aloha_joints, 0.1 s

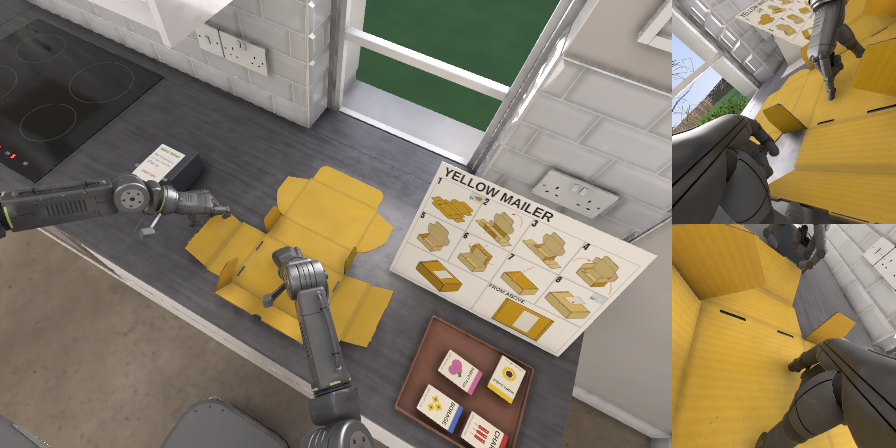R joints 41 16 -54 77 49 -56 -13, 547 12 8, 1 1 -100, 57 82 2, 64, tips 11 -13 100, 12 90 103, 5 37 63, -8 34 55, -18 33 50. L joints 56 56 -79 88 99 -25 -35, 561 218 52, 16 -17 -97, -65 72 -24, 32, tips 11 -9 91, 13 -69 91, 5 -37 62, -9 -34 55, -18 -33 50. Torso joints 851. Base. Camera 290 -220 844, 46 20 -87, 48 -88 5
[0.980, 0.979, -1.387, 1.532, 1.731, -0.429, -0.611, 0.40, 0.011, -0.009, 0.091, 0.013, -0.069, 0.091, 0.005, -0.037, 0.062, -0.009, -0.034, 0.055, -0.018, -0.033, 0.050, 0.716, 0.277, -0.946, 1.352, 0.849, -0.972, -0.228, 0.79, 0.011, -0.013, 0.100, 0.012, 0.090, 0.103, 0.005, 0.037, 0.063, -0.008, 0.034, 0.055, -0.018, 0.033, 0.050, 0.851, 0.000, 0.000, 0.000]

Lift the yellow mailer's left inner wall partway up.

[0.967, 0.989, -1.356, 1.527, 1.782, -0.443, -0.664, 0.36, 0.017, -0.011, 0.090, 0.012, -0.069, 0.091, 0.005, -0.037, 0.062, -0.009, -0.034, 0.055, -0.018, -0.033, 0.050, 0.714, 0.264, -0.955, 1.318, 0.852, -0.969, -0.238, 0.81, 0.016, -0.014, 0.100, 0.015, 0.093, 0.102, 0.005, 0.037, 0.063, -0.008, 0.034, 0.055, -0.018, 0.033, 0.050, 0.850, 0.000, 0.000, 0.000]
